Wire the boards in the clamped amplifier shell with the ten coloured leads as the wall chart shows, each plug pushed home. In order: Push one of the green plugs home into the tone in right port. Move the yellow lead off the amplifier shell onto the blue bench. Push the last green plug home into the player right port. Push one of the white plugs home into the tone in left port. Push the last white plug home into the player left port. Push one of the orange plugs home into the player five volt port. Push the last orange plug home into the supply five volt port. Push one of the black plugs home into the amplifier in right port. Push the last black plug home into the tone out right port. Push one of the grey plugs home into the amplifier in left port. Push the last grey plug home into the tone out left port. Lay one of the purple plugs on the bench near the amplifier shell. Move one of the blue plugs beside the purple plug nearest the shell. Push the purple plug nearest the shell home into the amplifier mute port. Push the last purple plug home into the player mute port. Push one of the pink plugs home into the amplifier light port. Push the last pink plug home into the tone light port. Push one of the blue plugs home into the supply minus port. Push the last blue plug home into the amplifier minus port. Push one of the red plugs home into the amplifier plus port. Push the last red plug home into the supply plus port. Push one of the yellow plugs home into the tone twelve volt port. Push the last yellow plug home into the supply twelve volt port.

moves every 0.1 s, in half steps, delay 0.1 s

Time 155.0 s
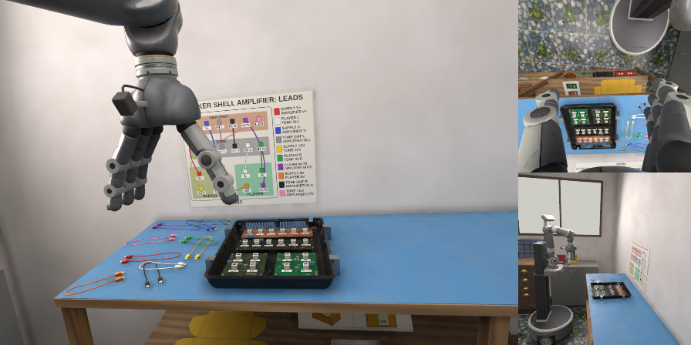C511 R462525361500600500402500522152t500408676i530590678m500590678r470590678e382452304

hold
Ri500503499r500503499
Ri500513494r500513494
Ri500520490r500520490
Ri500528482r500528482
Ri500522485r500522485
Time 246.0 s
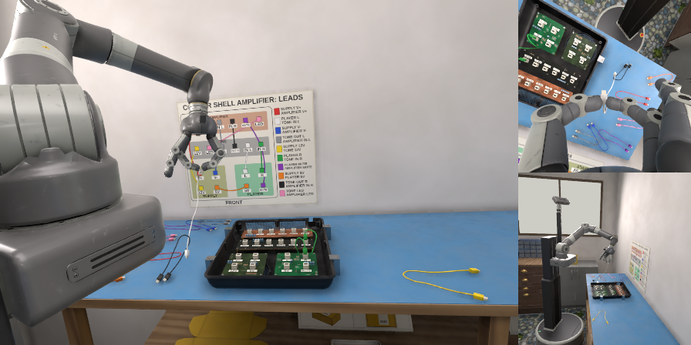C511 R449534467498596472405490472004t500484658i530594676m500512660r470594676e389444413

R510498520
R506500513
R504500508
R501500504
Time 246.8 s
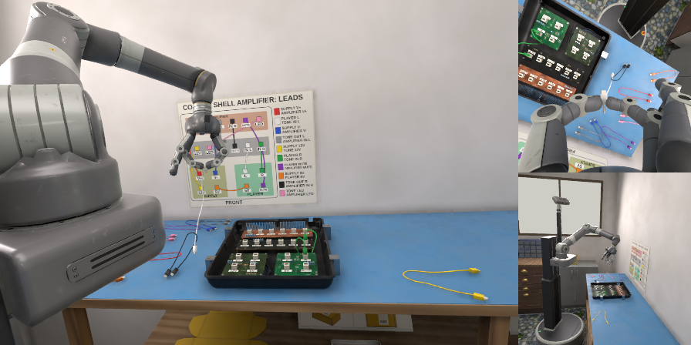C511 R451534472498596472405490472004t500484658i530594676m500512660r470594676e393445416

hold
hold
hold
hold
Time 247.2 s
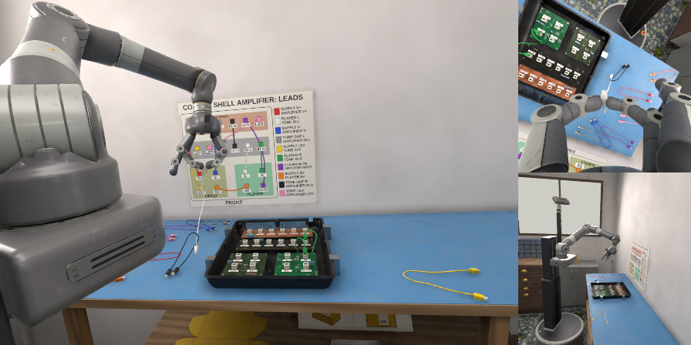C511 R451534472498596472405490472004t500484658i530594676m500512660r470594676e393445416

hold
hold
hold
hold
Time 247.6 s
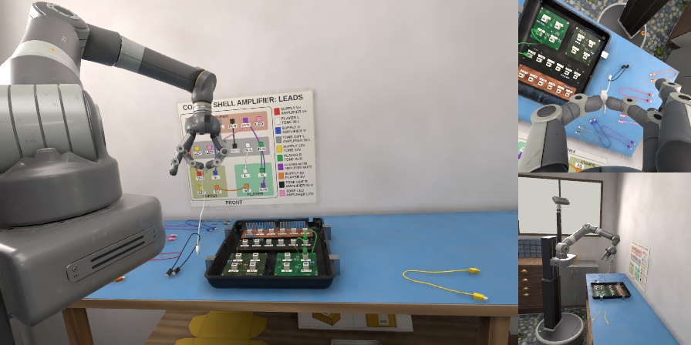C511 R451534472498596472405490472004t500484658i530594676m500512660r470594676e393445416

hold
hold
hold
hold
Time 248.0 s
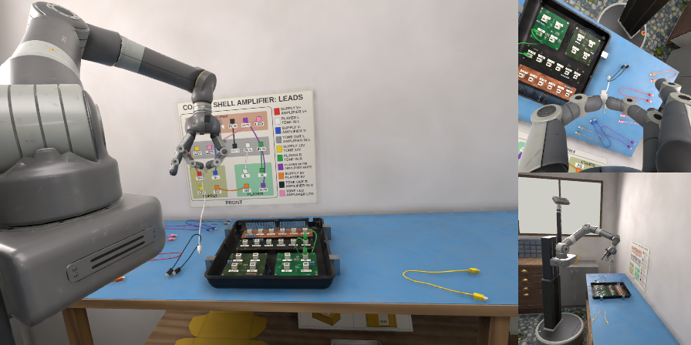C511 R451534472498596472405490472004t500484658i530594676m500512660r470594676e393445416

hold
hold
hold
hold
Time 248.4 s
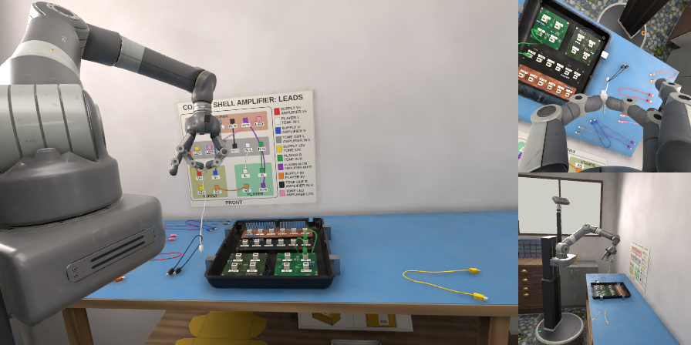C511 R451534472498596472405490472004t500484658i530594676m500512660r470594676e393445416

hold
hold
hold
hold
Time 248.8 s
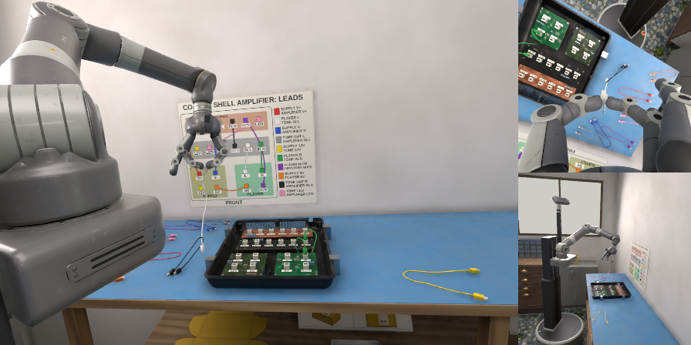C511 R451534472498596472405490472004t500484658i530594676m500512660r470594676e393445416

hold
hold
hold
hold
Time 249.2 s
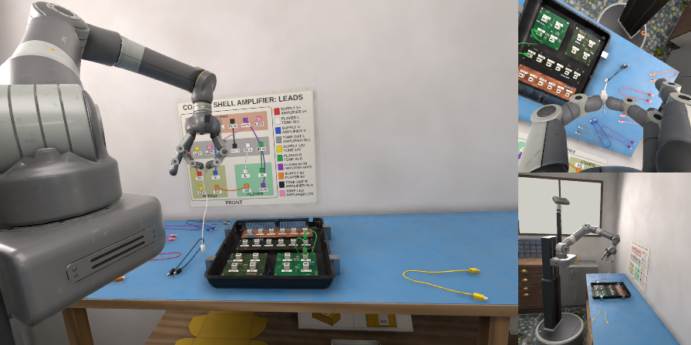C511 R451534472498596472405490472004t500484658i530594676m500512660r470594676e393445416

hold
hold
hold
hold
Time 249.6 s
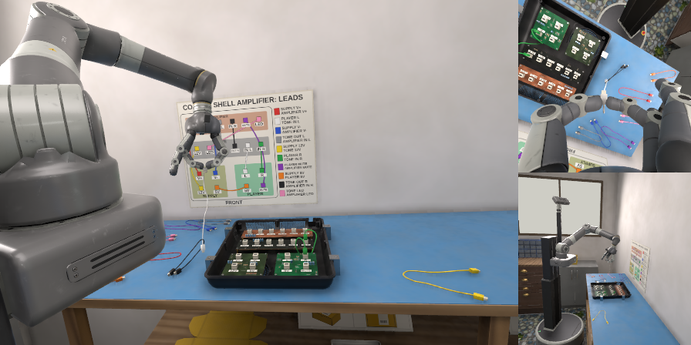C511 R451534472498596472405490472004t500484658i530594676m500512660r470594676e393445416

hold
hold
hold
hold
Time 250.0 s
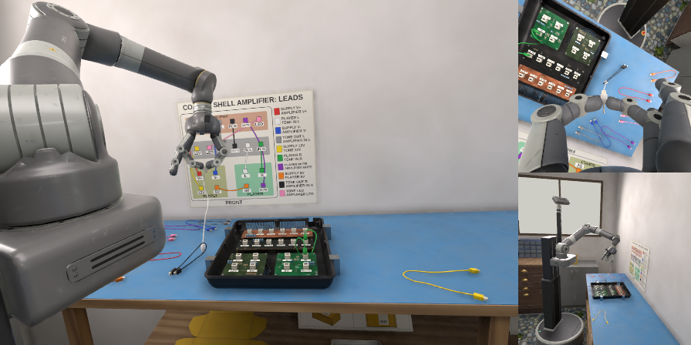C511 R451534472498596472405490472004t500484658i530594676m500512660r470594676e393445416

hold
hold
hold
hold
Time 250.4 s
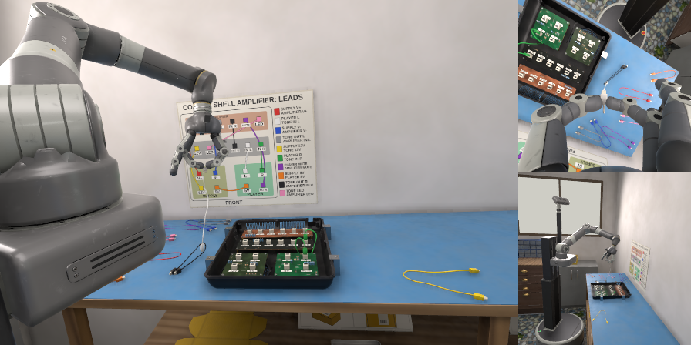C511 R451534472498596472405490472004t500484658i530594676m500512660r470594676e393445416

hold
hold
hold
R497500501
R494500504
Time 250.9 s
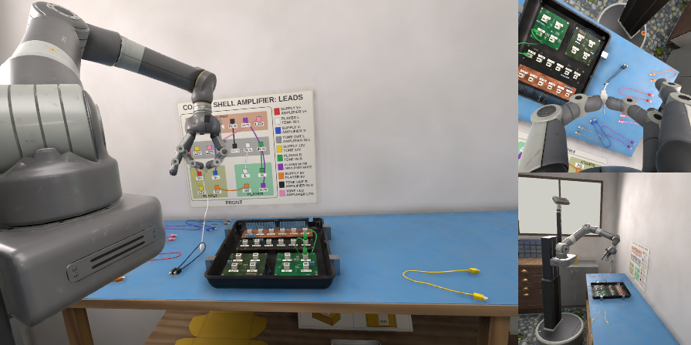C511 R451534472498596472405490472004t500484658i530594676m500512660r470594676e393445416

R491500507
R486500510
R481502512
R476502515e493508502
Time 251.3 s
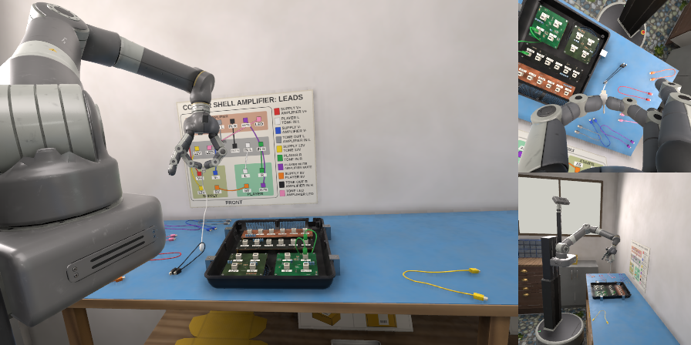C511 R449534473498596472405490472004t500484658i530594676m500512660r470594676e392446416

R475500517e493510502
R475500517
R475502517
R474502519
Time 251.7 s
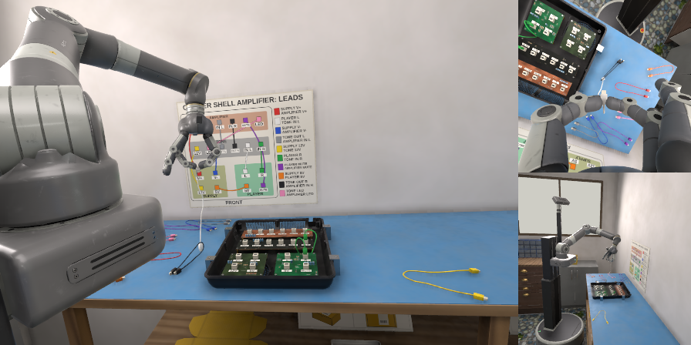C511 R444534477498596472405490472004t500484658i530594676m500512660r470594676e391447416

R475502517
R476502515
R479500512
R483500511
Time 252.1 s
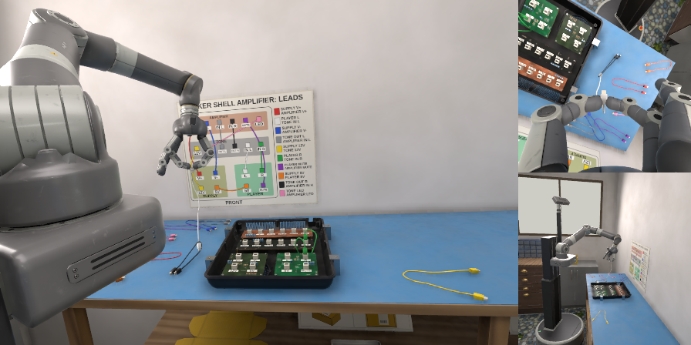C511 R438535481498596472405490472004t500484658i530594676m500512660r470594676e390448417

R491500507
R494500504
R497500503
hold
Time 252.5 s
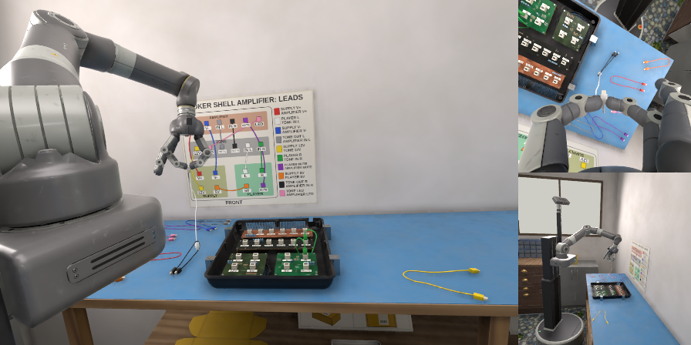C511 R435535483498596472404490472004t500484658i530594676m500512660r470594676e390449417

hold
hold
hold
hold
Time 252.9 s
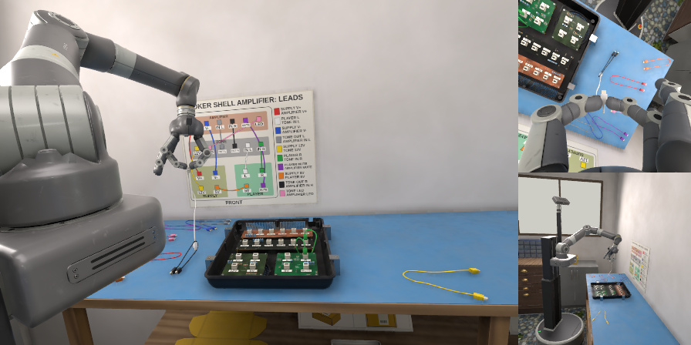C511 R435535483498596472405490472004t500484658i530594676m500512660r470594676e390449417

hold
hold
hold
hold
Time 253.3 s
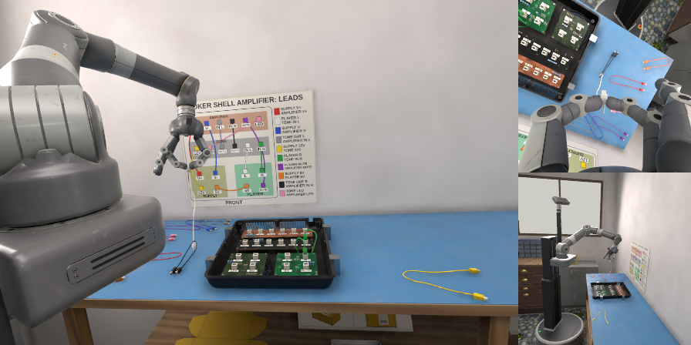C511 R435535483498596472405490472004t500484658i530594676m500512660r470594676e390449417

hold
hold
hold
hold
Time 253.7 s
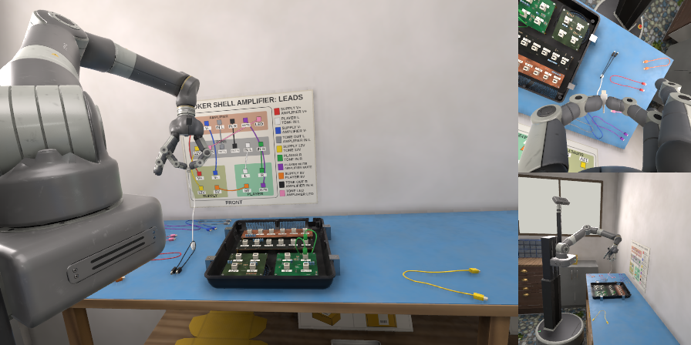C511 R435535483498596472405490472004t500484658i530594676m500512660r470594676e390449417

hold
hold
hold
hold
